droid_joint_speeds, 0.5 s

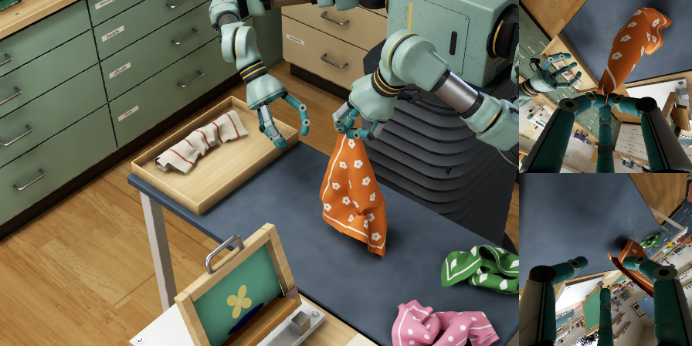R joints 76 55 -70 113 -94 69 122, 481 -127 141, 13 70 -70, -6 71 70, 60, tips 0 -38 147, 33 19 147, -33 19 147. L joints 92 29 -54 90 -122 123 113, 528 75 296, 9 -48 -87, 2 88 -48, 0, tips 0 10 144, 5 -3 143, -5 -4 142. Torso joints 303. Base. Camera 1555 852 1324, -53 -53 -66, -68 73 -5

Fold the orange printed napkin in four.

[-0.14, 0.09, 0.09, 0.02, 0.16, -0.14, -0.11, 0.58, 0.000, 0.000, 0.000, 0.000, 0.000, 0.000, 0.000, 0.000, 0.000, 0.01, -0.07, 0.17, 0.03, 0.05, -0.06, 0.17, 1.00, 0.000, 0.000, 0.000, 0.000, 0.000, 0.000, 0.000, 0.000, 0.000, 0.000, 0.000, 0.000, 0.000]
